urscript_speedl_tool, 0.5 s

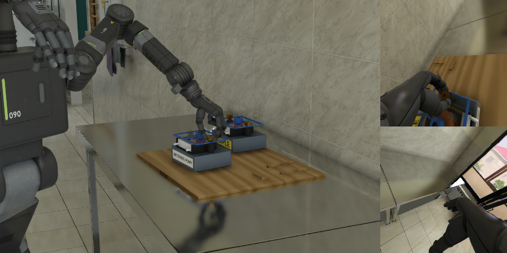R -273 164 1192, 0 100 0, 77 0 -64, 96, tips 15 -12 123, 21 106 124, 4 106 125, -13 107 122, -28 104 102. L 55 495 1909, -1 100 1, -96 -1 28, 17, tips 17 -32 123, 23 -63 125, 6 -64 125, -9 -40 60, -21 -40 54. Camera 616, 0 23 97, 100 2 0

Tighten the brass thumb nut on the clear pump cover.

speedl(in_tool([-0.002, 0.001, 0.000, 0.00, 0.00, 0.00]), a=5) # right
rq_move(0) # right
set_thumb([0.000, 0.000, 0.000]) # right
set_index([0.000, 0.000, 0.000]) # right
set_middle([0.000, 0.000, 0.000]) # right
set_ring([0.000, 0.000, 0.000]) # right
set_little([0.000, 0.000, 0.000]) # right
speedl(in_tool([-0.004, -0.001, -0.002, 0.00, -0.02, 0.66]), a=5) # left
rq_move(247) # left
set_thumb([-0.004, 0.018, 0.007]) # left
set_index([0.002, -0.009, 0.003]) # left
set_middle([0.001, -0.009, 0.006]) # left
set_ring([-0.002, -0.003, -0.003]) # left
set_little([-0.001, -0.002, -0.005]) # left
